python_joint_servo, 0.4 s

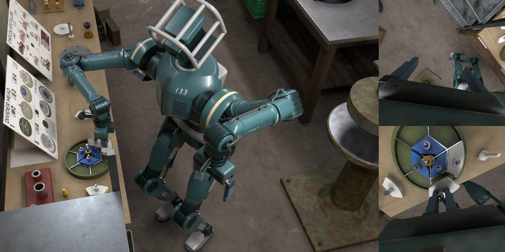R joints 78 44 -83 125 -97 94 126, 351 -139 103, 0 0 -100, -72 -70 0, 15. L joints 3 134 9 89 135 -100 6, 354 434 414, 0 0 -100, 0 -100 0, 110. Torso joints 384. Base. Camera 929 871 1426, -50 -47 -73, -72 69 4
right.servo_j([1.369, 0.774, -1.451, 2.186, -1.697, 1.633, 2.201])
right.gripper.move(0.015)
left.servo_j([0.044, 2.342, 0.157, 1.553, 2.352, -1.738, 0.098])
left.gripper.move(0.110)
torso.move(0.384)
base.move(0.000, 0.000, 0.000)

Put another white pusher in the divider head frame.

right.servo_j([1.337, 0.785, -1.504, 2.169, -1.759, 1.578, 2.187])
right.gripper.move(0.000)
left.servo_j([0.042, 2.346, 0.161, 1.544, 2.355, -1.746, 0.094])
torso.move(0.381)
